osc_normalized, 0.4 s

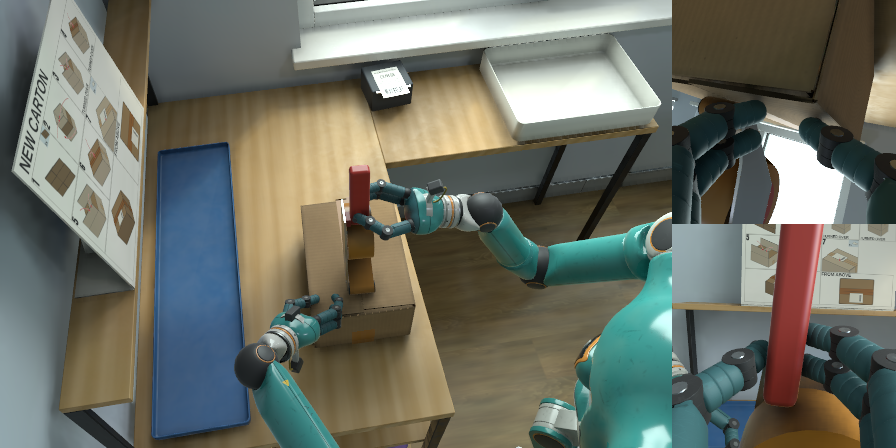R 610 -34 336, 81 55 20, 54 -83 9, 16, tips 0 -16 146, 12 19 147, -12 15 145. L 638 72 151, -3 -86 -50, 97 9 -22, 23, tips 0 19 144, 12 -20 144, -12 -23 146. Base. Camera 358 524 1144, 28 -51 -81, -89 -45 -2

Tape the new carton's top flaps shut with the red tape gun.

[-0.196, 0.298, 0.068, 0.025, 0.013, -0.001, 0.98, 0.000, 0.000, 0.000, 0.000, 0.000, 0.000, 0.000, 0.000, 0.000, -0.002, -0.004, -0.001, 0.000, 0.000, 0.000, 0.37, 0.000, 0.036, 0.007, 0.000, -0.019, 0.009, 0.000, 0.000, 0.000, 0.000, 0.000, 0.000]
